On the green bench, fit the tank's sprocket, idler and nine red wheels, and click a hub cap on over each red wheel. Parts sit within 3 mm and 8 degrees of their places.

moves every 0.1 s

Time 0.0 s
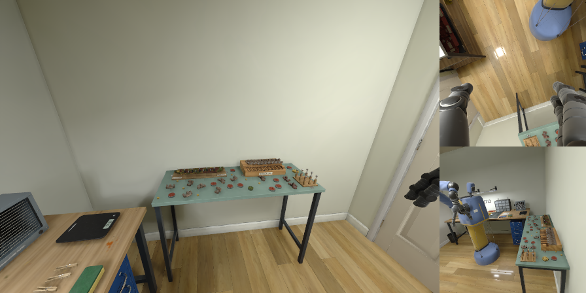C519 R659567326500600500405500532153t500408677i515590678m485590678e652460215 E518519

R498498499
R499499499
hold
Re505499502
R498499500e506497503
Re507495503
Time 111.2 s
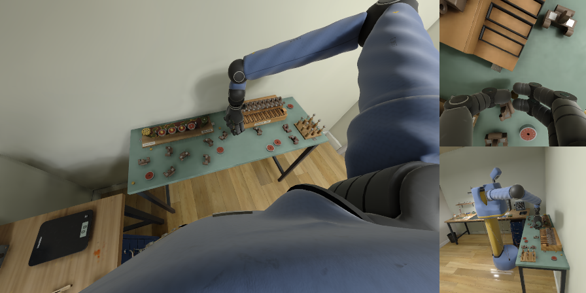C557 R516669390500600500559500419002t500486658i515509659m485510659e612537378 E484557

R446480506500509500500t500502500e454492518
R446482506500510500500e455495516
R446485506500510500500i500499500m500498500e453496515
R444487505500510500500
R444488506501510500500i500498500
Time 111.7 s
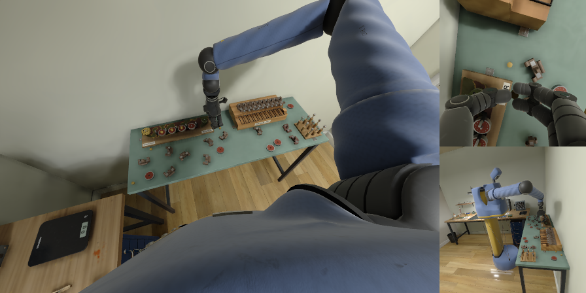C557 R491661393500600499545500411001t500486658i515509660m485510660e586533387 E484557

R445492506501510500500
R447494507501509501500e452503507
R450496506500507501500m500498499e454503505
R459499504500505500500t500502499
R471503502501503500500
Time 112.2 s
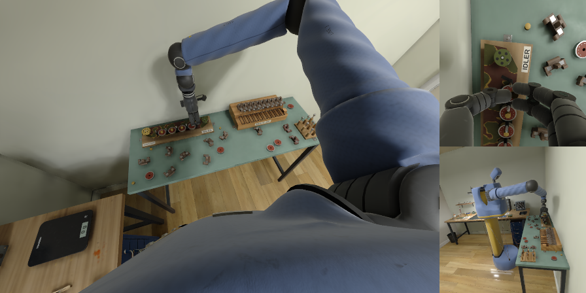C557 R461659397501600499529499404000t500486659i515509660m485510660e561534391 E484557

R483505500501502501500
R493505500
R498502500
hold
hold
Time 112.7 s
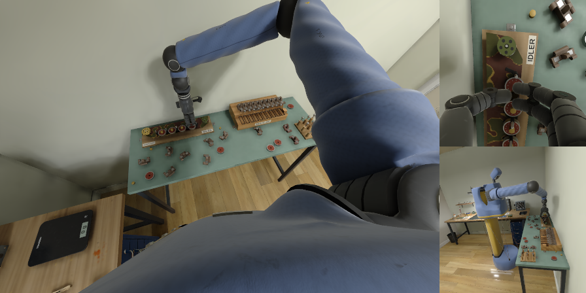C557 R457661398500600500527500404000t500486659i515509660m485510660e557536391 E484557

hold
hold
hold
hold
hold
R500499498
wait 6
R500500498
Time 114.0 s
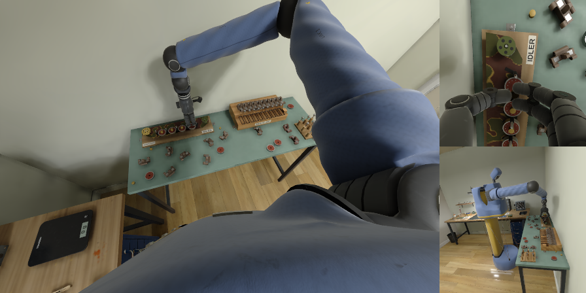C557 R457661398500600500527500404000t500486659i515509660m485510660e557536391 E484557

R499502498
R499506498
R499510499
R500511499
R500510499
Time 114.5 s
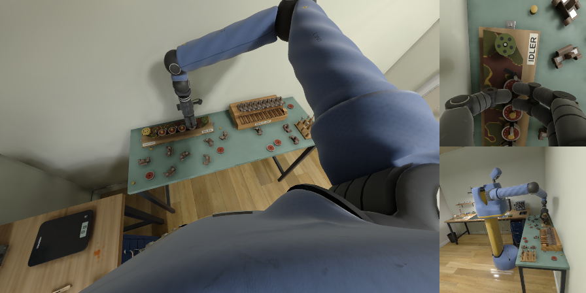C557 R457665398500600500527500404000t500486659i515509660m485510660e557539391 E484557

R500508498
R499505498
R499503499
R500502499
R500502499
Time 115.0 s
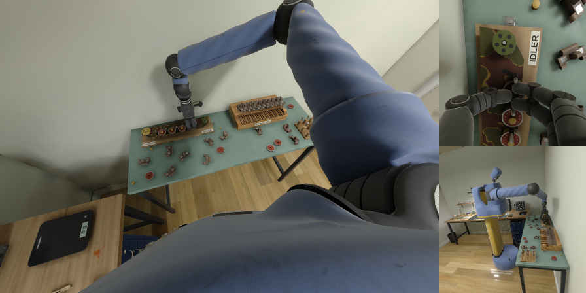C557 R457668398500600500527500404000t500487658i515508660m485508659e557541391 E484557

hold
hold
hold
R500500499t500499500i500501500m500502501
Rt500496500i500506500m500506501
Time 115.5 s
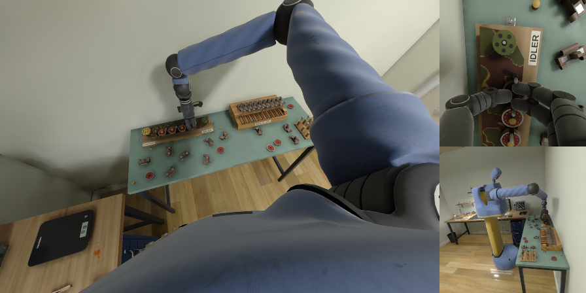C557 R457669398499600500527500404000t500487658i515508660m485509659e557541391 E484557

R500499498t500495501i500509501m500508501
R499495498t500495501i500508501m500507501
R499491498m500504500
R500490496t500499500
R501492494
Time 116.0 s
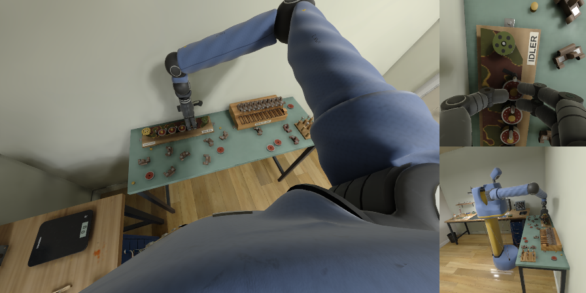C557 R457666397500600500527500404013t500481659i515517660m485517660e557540391 E484557

R502495490
R503498488
R502501491e501500500
R500505495
R499510497
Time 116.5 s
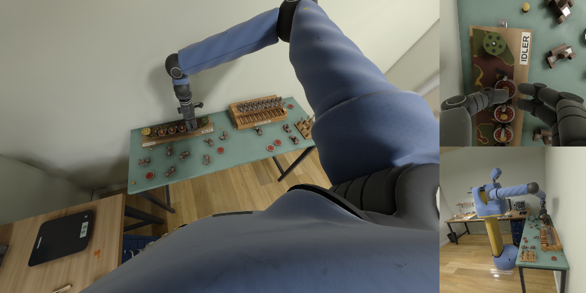C557 R458667393499600500527500404013t500482658i515517660m485517660e558539391 E484557

R500515498
R501519498
R501523498t500497505
R502522496t500495508
Rt500494511
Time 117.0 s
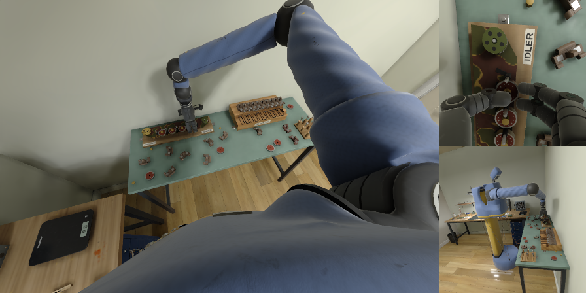C557 R457670395499600502527502404009t500486649i515518660m485517660e557542392 E484557

Rt500493512
Rt500492514
R503516494t500488514i500503500m500504500
R502502494t500486515i500504499
R503488494t500481516i500505499m500506500
R507480496t500470514i500512500m500512500
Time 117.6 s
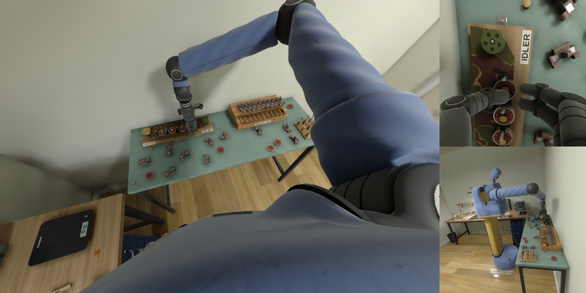C557 R458668394499600501527502404015t500483655i515520660m485520660e558540392 E484557

R513478496t500467508i500513500m500513500e512485498
R526481492t500488499
R539486488t500505495i500505500
R547492486t500511495
R550497485t500508495
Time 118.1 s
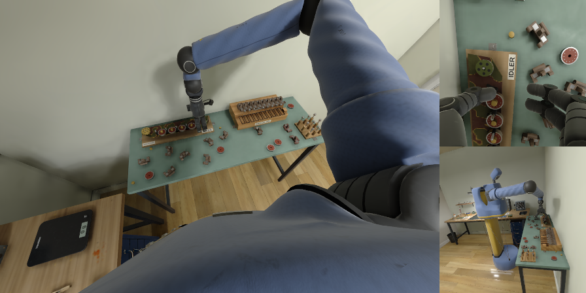C557 R472658390499600501527501404053t500458663i515534660m485534660e576534389 E484557

R551500486e547499491
R551501486e547498489
R550501486
R550503485
R551503486
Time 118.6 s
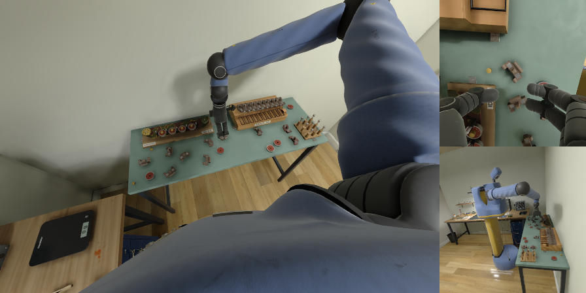C557 R499661382499600500527501404048t500464659i515534660m485534660e602535382 E484557

R550503486
R551504486e548502477
R551505485
R550505486
R550506486
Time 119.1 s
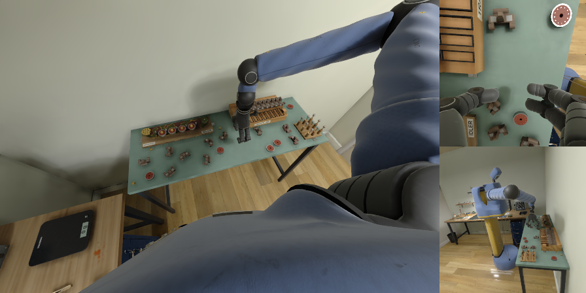C557 R529664375499600500527501404048t500464659i515534660m485534660e629537369 E484557

R550507486
R550508486e545509464
R549508486e545508461
R549509486e543509459
R547510486
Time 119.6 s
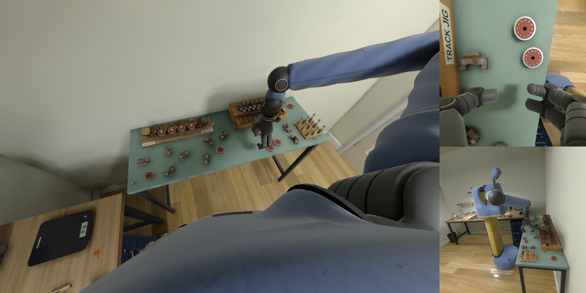C557 R556668368499600500527500404048t500464659i515534660m485534660e654541348 E484557

R542511488
R533511490
R523509493
R512507496
R505504498500500499500
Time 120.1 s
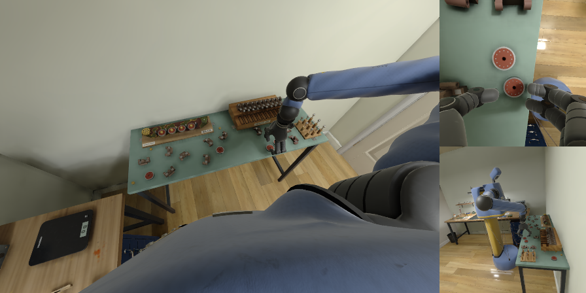C557 R572674364499600500527500404048t500464659i515534660m485534660e666546334 E484557

R501502499
hold
hold
hold
R500503498
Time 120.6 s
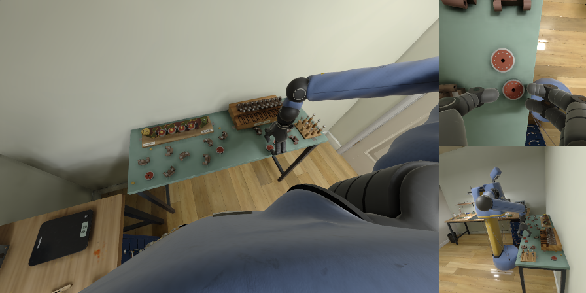C557 R572675364500600500527500404048t500464659i515534660m485534660e666546334 E484557

R499508498
R499510498
R499509499
R499507499
R499505499t500503500i500496500m500496500
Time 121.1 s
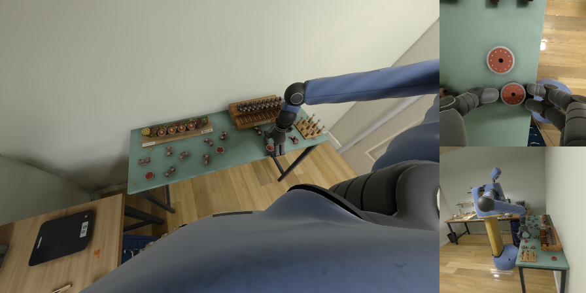C557 R572680363500600500527500404047t500464659i515534660m485534660e665548335 E484557

R499503499t500504500i500495500m500495500
hold
Rt500505500i500495500m500495500
R500501499t500506500i500495500m500495500
Rt500501500i500500501
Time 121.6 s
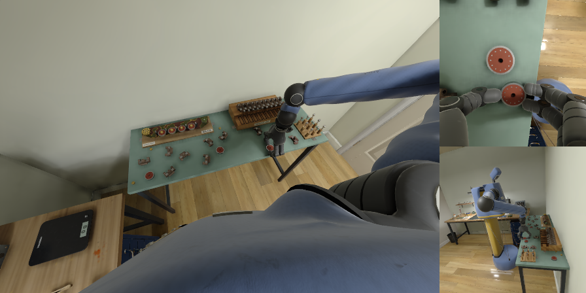C557 R572681363500600500527500404037t500469659i515528660m485528660e665548336 E484557

Rt500501499i500499500m500499500
Rt500503498i500498499m500498499
Rt500506498i500496499m500497499
R499499500
R497493500t500506498i500495499m500496499e499496500
R492487500m500495499e498494504
R478483501e488493515
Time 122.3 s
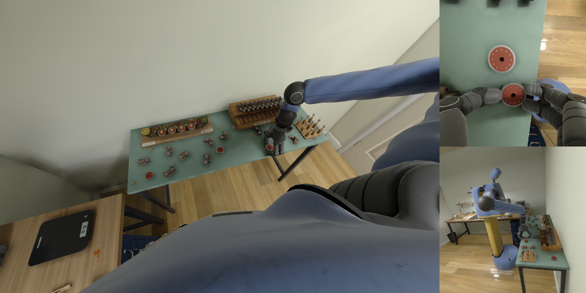C557 R572679363500600500527500404036t500470658i515528660m485528660e664547336 E484557

R464484503e475493530
R453486505e464492540
R447488506e458492543
R446489505e456494541
R447489505e456496537
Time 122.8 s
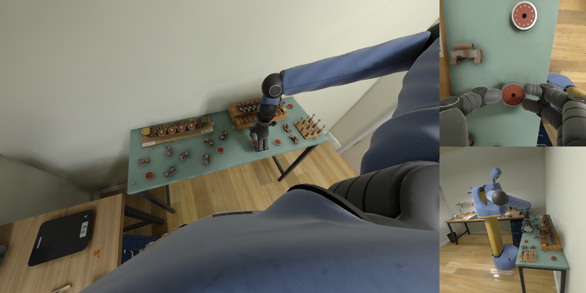C557 R548672366500600500527500404036t500470658i515528660m485527660e645542357 E484557

R446489505e452494536
R446490505e452495533
R445491505e452496530
R446492505e451497527
R446491505e451497524
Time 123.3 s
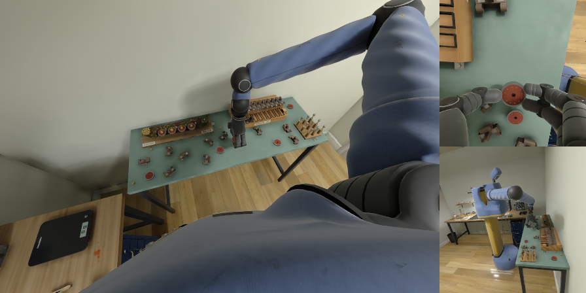C557 R519667370500600500527500404036t500470658i515528660m485527660e616539376 E484557

R446492505e452499521
R445492505e451499519
R446492505e451499516
R445492505e449498514
R446493505e451498512
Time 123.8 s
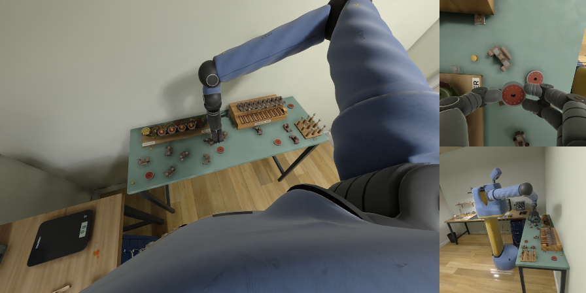C557 R490663373500600499527499404036t500470658i515528660m485527660e587536387 E484557

R446492506e453498510
R446494505e453501508
R445495505e452502506
R446494505e450501503
R446494505e448489500
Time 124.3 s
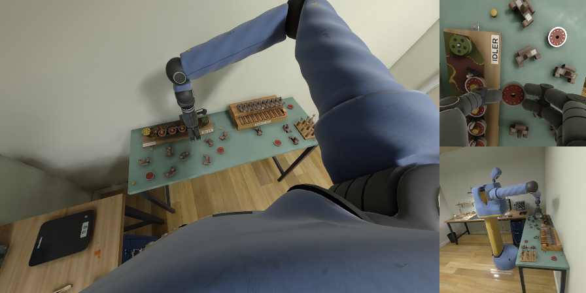C557 R461661377501600499527499404036t500470658i515528660m485527660e560536391 E484557

R445494505e444481497
R446493505e448488496
R446495505e451499495
R446497505
R446497506
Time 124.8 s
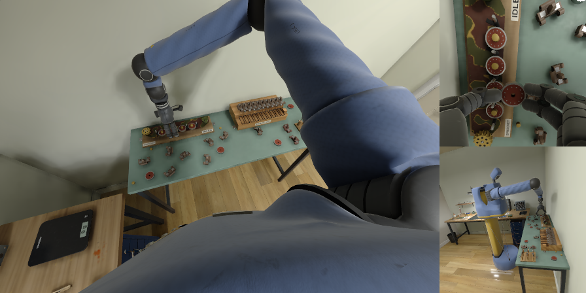C557 R432659380501600499527499404036t500470658i515528660m485527660e531531389 E484557

R448498505
R453500504
R461501503
R473502502
R484504501
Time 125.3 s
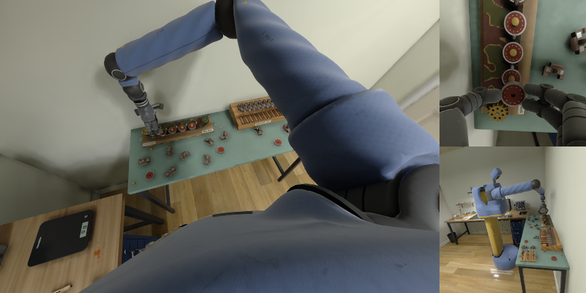C557 R410660383501600499527499404036t500470658i515528660m485527660e511534384 E484557

R492504500
hold
hold
hold
Rt500505499i500494498m500494498
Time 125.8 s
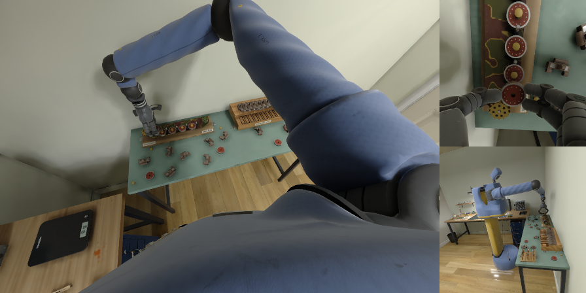C557 R408661383500600499527500404036t500470658i515528660m485527660e509535383 E484557

hold
hold
R499501498
R499504498
R499505498e496503499
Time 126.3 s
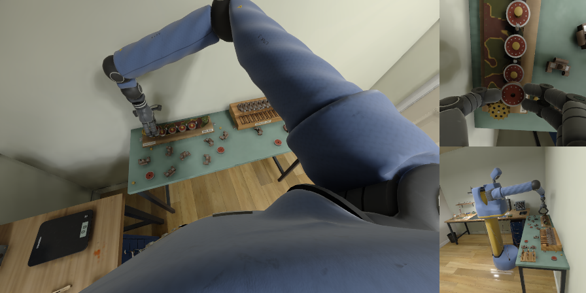C557 R408662383500600500527500404036t500469659i515527660m485527660e509536383 E484557

R499505499
R499506499
R500509498
R500508499
R499505499
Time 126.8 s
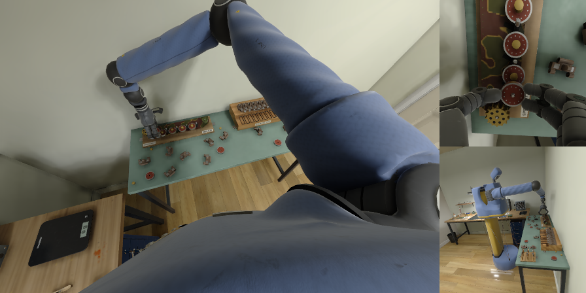C557 R408667383500600500527500404036t500469659i515527660m485527660e508538383 E484557

R499502499
hold
hold
Rt500503499i500497499m500497499
R500499499t500500501i500499500m500499500
Rt500498500i500502500m500502500
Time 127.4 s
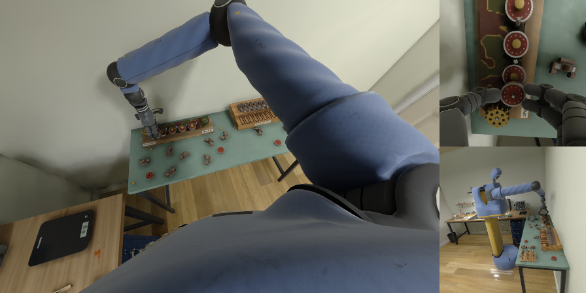C557 R408667383500600500527500404037t500468659i515528660m485527660e508539383 E484557

R499498499t500497500i500503500m500503500
R499495499t500496500i500504500m500504500
R499490498t500501500i500499500m500499500
R500484494t500498500i500504500m500504500
R500481488500501500500
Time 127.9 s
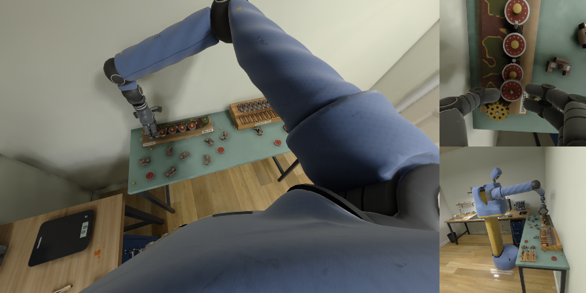C557 R408663382500600500527500404042t500466659i515530660m485530660e508536383 E484557

R500485474500502500500
R500493460500502500500m500502500
R501500451500503500500e494503498
R501504446500504499500e490506497
R500507444500504499500e485506495
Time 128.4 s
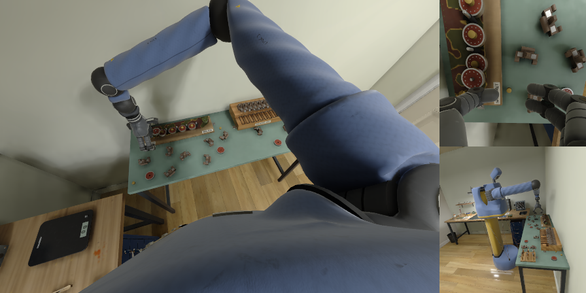C557 R408661359500600500522500402048t500464659i515534660m485534660e507535383 E484557

R500509446500504500500e481495492
R501512445499505500500e479496491
R502513447499505500500
R501515449499504500500
R501516454500503500500
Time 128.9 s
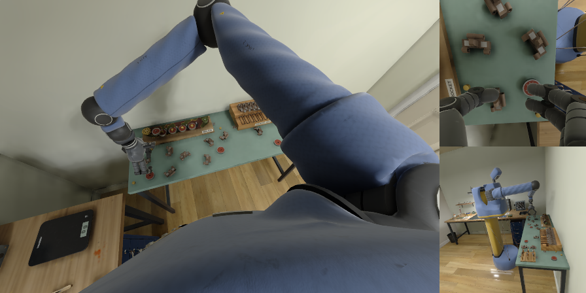C557 R409668331499600500514500401048t500464659i515534660m485534660e496538379 E484557

R500516464
R500514475500501500500
R500511486
R500507494
R500503498
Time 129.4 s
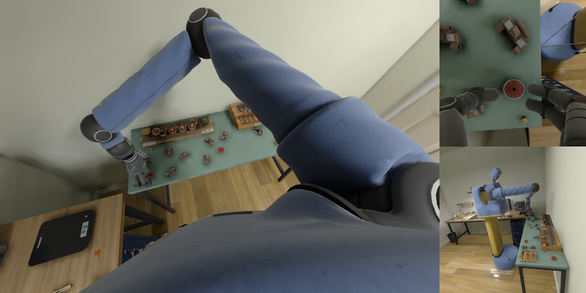C557 R409675322500600500512500401048t500464659i515534660m485534660e491545376 E484557

hold
hold
hold
R500503499
R500508498e498503499
R500510498e499506500
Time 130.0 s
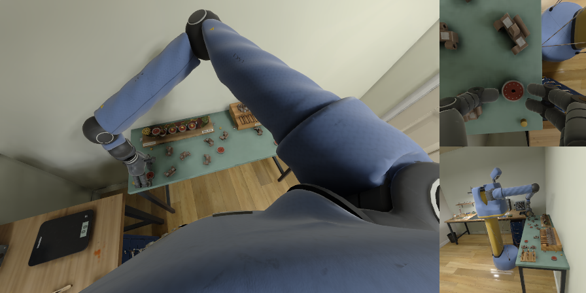C557 R409677321500600500512500401048t500464659i515534660m485534660e490545376 E484557

R500509499
R500508499
R500506499t500504500i500496500m500496500
R500504499i500495500m500495500
Ri500495500m500495500
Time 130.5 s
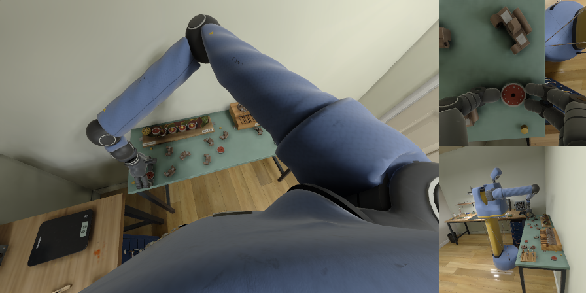C557 R409680321500600500512500401041t500467659i515531660m485531660e490548376 E484557

Rt500506499i500495500m500495500
R500501500t500501499i500495500m500495500
Rt500501499i500499500m500499500
Rt500503498i500498499m500498499
Rt500507498i500497499m500497499
hold
R500499500i500495499m500495499
R501493501t500506498
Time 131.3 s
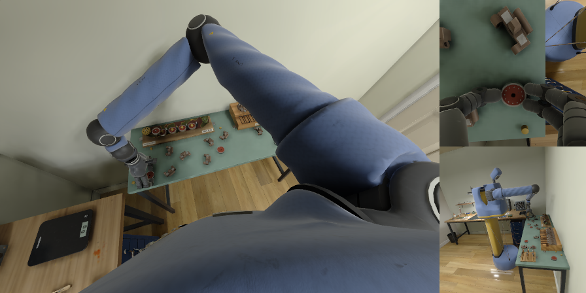C557 R409680322500600500512500401037t500469658i515529659m485528660e490548376 E484557

R501486504
R503479515500499500500
R505477528
R508477540500498499500e525478511
R509480545500497499500e525479510
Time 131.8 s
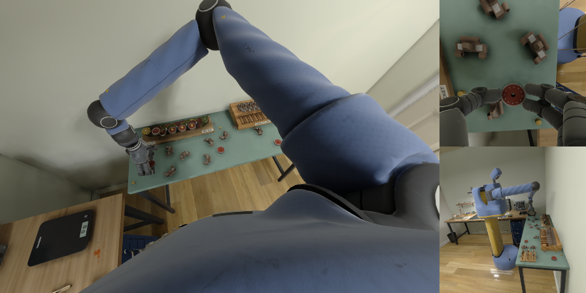C557 R412670335500600500515500401037t500469658i515528660m485528660e497540380 E484557

R509481548500496500500e529481511
R509483548500496500500e528485510
R510484549500496500500e526485508
R509485549500496500500
R509487550501496500500
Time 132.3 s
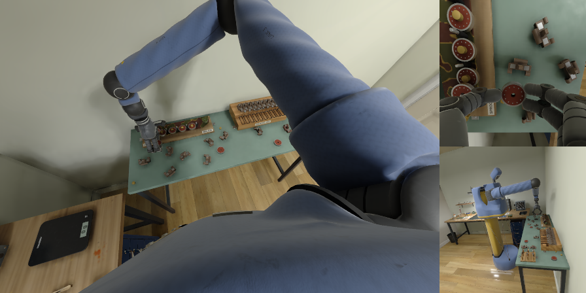C557 R417662362500600499522499402037t500469658i515528660m485528660e512531384 E484557

R509488549501497500500
R509491547501497500500
R508495543501497500500e510495502
R506499533
R504501524501499500500
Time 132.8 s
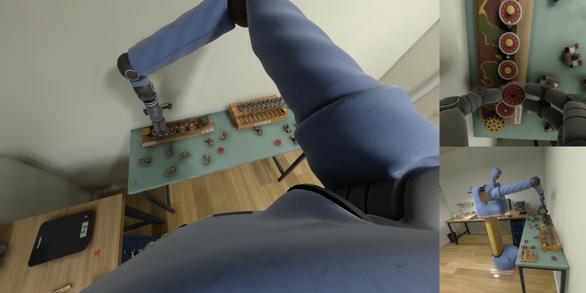C557 R421659383500600500527500404037t500469658i515528660m485528660e520527386 E484557

R502504513
R501504505
R500502501
R499500499
hold
hold
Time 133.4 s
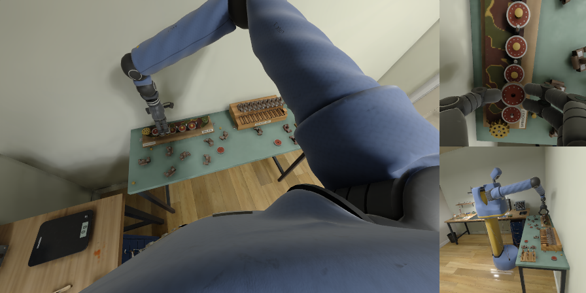C557 R422661387500600500527500404037t500469658i515528660m485528660e520528386 E484557

hold
R499501498
R499504498
R499505498
R499505498
R499507499
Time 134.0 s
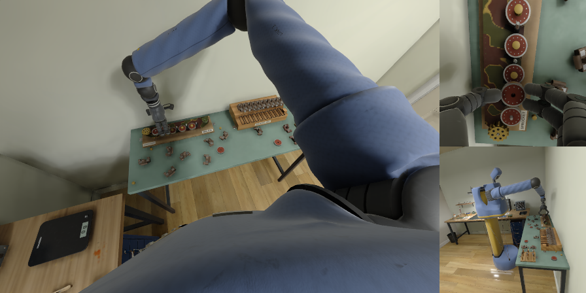C557 R422663387500600500527500404037t500469658i515528660m485528660e520530386 E484557

R499508499
R500507499
R500504499
R500502498
R499500498
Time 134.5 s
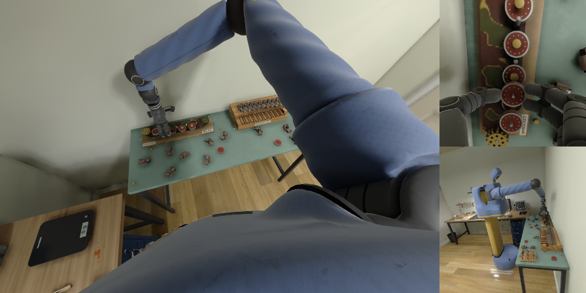C557 R422667387499600500527500404037t500469658i515528660m485528660e519532386 E484557

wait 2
Rt500504499i500496499m500496499
R500499499t500501500i500499500m500499500
Rt500499500i500501500m500501500
R499498499t500498500i500502500m500502500
R499495498t500497500i500503500m500503500
R500490498t500501500i500500499m500500499
